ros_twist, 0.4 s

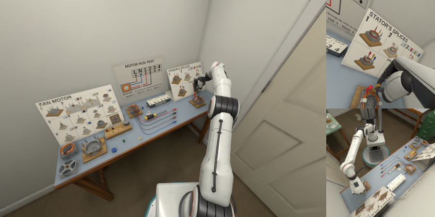R 865 -173 110, 1 0 -100, 97 25 1, 0, tips 21 51 176, 23 79 178, 9 64 89, -15 61 80, -31 60 72. Base. Head -1 42. Camera 26 153 665, 74 -2 -67, -2 -100 0

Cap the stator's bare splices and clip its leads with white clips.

twist: {linear: {x: 0.000, y: -0.001, z: -0.028}, angular: {x: 0.00, y: 0.00, z: 0.00}}
gripper: {position: 0.000}
thumb: {thumb_x: 0.000, thumb_y: 0.000, thumb_z: 0.000}
index: {index_x: 0.000, index_y: 0.000, index_z: 0.000}
middle: {middle_x: 0.000, middle_y: 0.000, middle_z: 0.000}
ring: {ring_x: 0.000, ring_y: 0.000, ring_z: 0.000}
little: {little_x: 0.000, little_y: 0.000, little_z: 0.000}
cmd_vel: {linear: {x: 0.000, y: 0.000}, angular: {z: 0.000}}
head: {pan: 0.00, tilt: 0.00}
